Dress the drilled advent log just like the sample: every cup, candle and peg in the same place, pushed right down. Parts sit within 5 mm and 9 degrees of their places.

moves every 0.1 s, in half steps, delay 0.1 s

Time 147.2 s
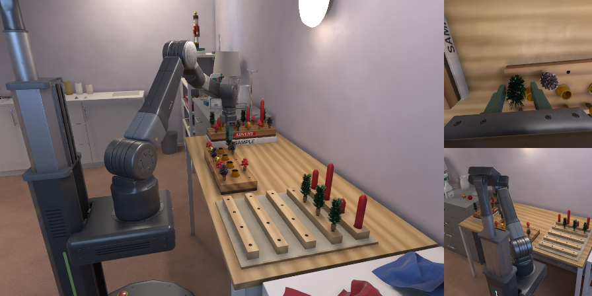C520 R510608584500600500522500402046e462506517

R504416488
R516422463
R529436434
R541460413
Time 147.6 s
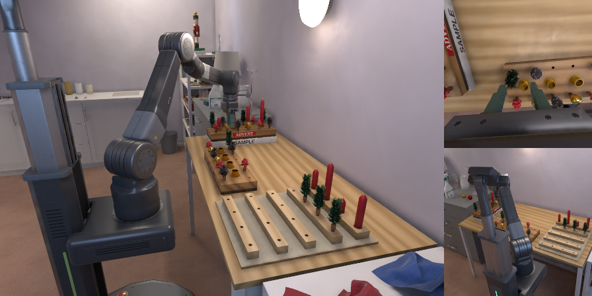C520 R514592577500600500522500402046e462498508

R545482406
R547496403
R547498403
R546498400
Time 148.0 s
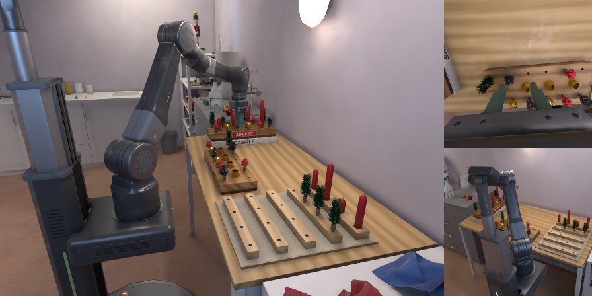C520 R524590557500600500522500402046e465492497

R546498400
R547498401
R547498403
R547500403
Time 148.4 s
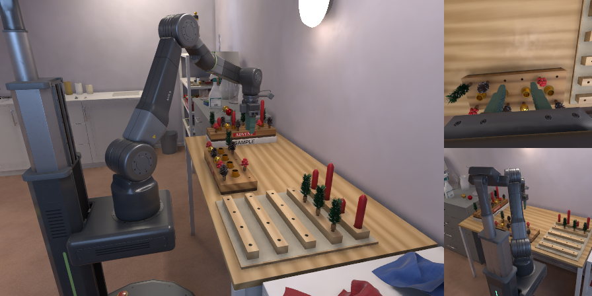C520 R534590536500600500522500402046e468488487

R546498400
R547498401
R547498401
R547498403
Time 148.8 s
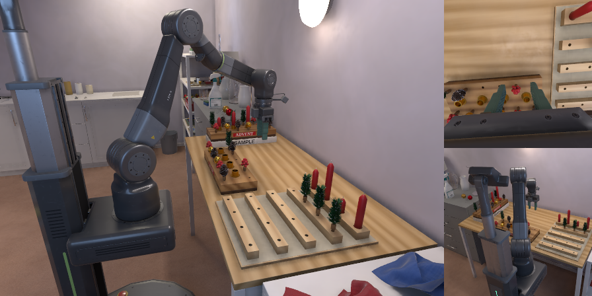C520 R545590515500600500522500402046e472487479

R545498402
R545500402
R547500403
R547498403
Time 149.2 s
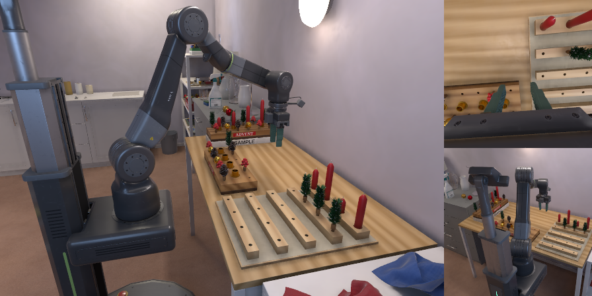C520 R555590494500600500522501402046e477487471

R547498403
R547498403
R545502402
R540510411
